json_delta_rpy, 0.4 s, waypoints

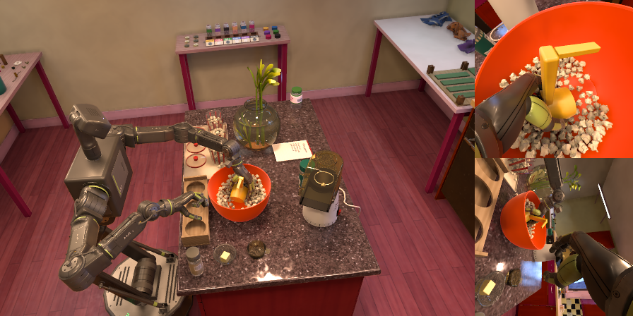R 472 -236 1168, 71 -7 -70, 34 91 25, 42, tips 15 19 124, 24 75 125, 6 76 125, -10 40 66, -21 39 59. L 610 28 975, -36 -21 -91, -91 28 29, 67, tips 17 -6 125, 21 -88 126, 4 -89 125, -13 -90 121, -28 -85 109. Base. Camera 671 -1177 2267, -3 75 -66, 100 -2 -7

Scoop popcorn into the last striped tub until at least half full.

{"right": {"position": {"x": 0.1, "y": -0.3, "z": 0.0}, "thumb": {"thumb_x": 0.2, "thumb_y": -0.6, "thumb_z": 0.0}, "index": {"index_x": 0.0, "index_y": -0.2, "index_z": 0.0}, "ring": {"ring_x": -0.2, "ring_y": 0.2, "ring_z": -0.4}, "little": {"little_x": -0.3, "little_y": 0.1, "little_z": 0.2}}, "left": {"position": {"x": 2.5, "y": 8.9, "z": 11.3}, "rotation": {"roll": 12.7, "pitch": -11.9, "yaw": -1.6}, "grip": 0.55, "thumb": {"thumb_x": -0.4, "thumb_y": -31.2, "thumb_z": -4.1}, "index": {"index_x": -0.5, "index_y": 16.5, "index_z": -0.2}, "middle": {"middle_x": 0.3, "middle_y": 9.2, "middle_z": -0.8}, "ring": {"ring_x": 0.6, "ring_y": 3.3, "ring_z": 0.2}, "little": {"little_x": -0.1, "little_y": -0.1, "little_z": 0.0}}, "base": {"forward": -0.1, "left": 0.2, "turn_left": 0.0}}
